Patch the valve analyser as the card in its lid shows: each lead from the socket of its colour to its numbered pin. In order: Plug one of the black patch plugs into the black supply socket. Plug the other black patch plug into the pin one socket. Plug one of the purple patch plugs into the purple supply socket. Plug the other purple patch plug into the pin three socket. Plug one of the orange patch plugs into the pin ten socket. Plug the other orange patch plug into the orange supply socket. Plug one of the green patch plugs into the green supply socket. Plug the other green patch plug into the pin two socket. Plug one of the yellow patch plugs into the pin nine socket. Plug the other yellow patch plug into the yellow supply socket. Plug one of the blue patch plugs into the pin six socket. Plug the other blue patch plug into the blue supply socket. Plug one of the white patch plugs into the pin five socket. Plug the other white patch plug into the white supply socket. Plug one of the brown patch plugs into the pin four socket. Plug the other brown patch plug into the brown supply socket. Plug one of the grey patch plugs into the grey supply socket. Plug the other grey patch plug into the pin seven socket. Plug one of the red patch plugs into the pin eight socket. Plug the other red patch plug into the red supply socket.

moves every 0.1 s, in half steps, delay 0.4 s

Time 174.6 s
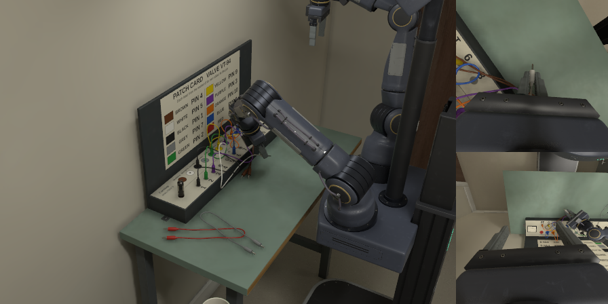C532 R578665699500600499457500410100e639629656 L530758654535593513533501406010e521665581

L397446460493526550500
L392460459496524548500
L388470458498524548500
L388476458500524547500
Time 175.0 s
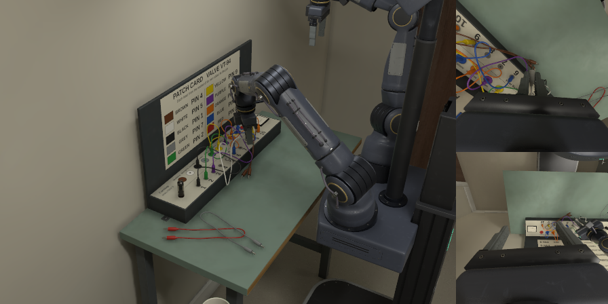C532 R578665699500600499457500410100e639629656 L514740648506600501516500401010e530653578

L386478458502524547500e502486466
L388482458504524547500
L393496461507524550500
L406512467509526550500
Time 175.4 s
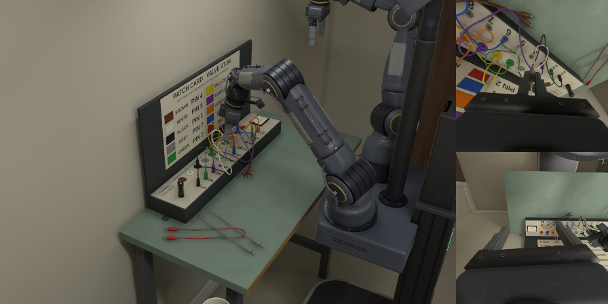C532 R578665699500600499457500410100e639629656 L492733640472596501498500400010e535647574

L445530480509522540500
L477542492509516530500
L496548497508512522500
L498552498506512521500
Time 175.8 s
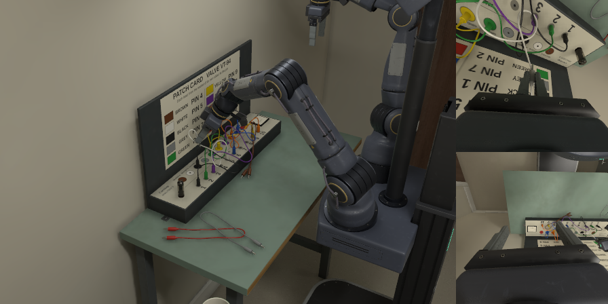C532 R578665698500600499457500410100e639629656 L469731633443582511481500402010e536644567

L499558496505510519500
L500564498507510519500
L502558500508508514500
L502542502505506507500
